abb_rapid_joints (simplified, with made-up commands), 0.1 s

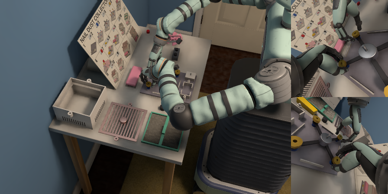R joints 69 42 -71 84 98 -51 -6, 535 -54 47, -1 -2 -100, 35 94 -2, 29, tips 13 19 105, 20 60 106, 5 60 105. L joints 68 42 -73 97 58 -64 71, 534 55 47, -1 0 -100, -88 47 1, 28, tips 14 -19 105, 20 -60 106, 5 -60 106. Torso joints 222. Base. Camera 287 992 1166, 17 -60 -78, -96 -28 1
T_ROB_R: MoveAbsJ [69.3,42.4,-71.2,84.5,97.9,-50.8,-6.2], v10, fine, tool0;
T_ROB_R: g_MoveTo 29.1;
T_ROB_R: Set_thumb [12.5,18.5,104.6];
T_ROB_R: Set_index [20.1,60.4,105.9];
T_ROB_R: Set_middle [5.4,60.1,105.3];
T_ROB_L: MoveAbsJ [68.1,42.2,-73.4,97.5,58.0,-64.1,70.5], v10, fine, tool0;
T_ROB_L: g_MoveTo 28.2;
T_ROB_L: Set_thumb [13.9,-18.8,104.5];
T_ROB_L: Set_index [19.5,-59.6,105.5];
T_ROB_L: Set_middle [4.8,-59.6,105.6];
Set_torso [222.2];
Set_base [0.0,0.0,0.0];

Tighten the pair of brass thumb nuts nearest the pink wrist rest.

T_ROB_R: MoveAbsJ [69.7,35.6,-65.5,69.4,122.9,-70.3,-42.7], v800, fine, tool0;
T_ROB_R: g_MoveTo 29.6;
T_ROB_R: Set_thumb [12.2,18.7,104.7];
T_ROB_R: Set_index [19.9,60.5,105.9];
T_ROB_R: Set_middle [5.6,60.0,105.2];
T_ROB_L: MoveAbsJ [66.5,35.3,-70.6,97.3,56.0,-90.9,106.7], v300, fine, tool0;
T_ROB_L: g_MoveTo 28.0;
T_ROB_L: Set_thumb [13.6,-18.8,104.5];
T_ROB_L: Set_index [19.3,-59.5,105.5];
T_ROB_L: Set_middle [4.8,-59.8,105.6];
Set_base [-0.1,0.0,0.0];
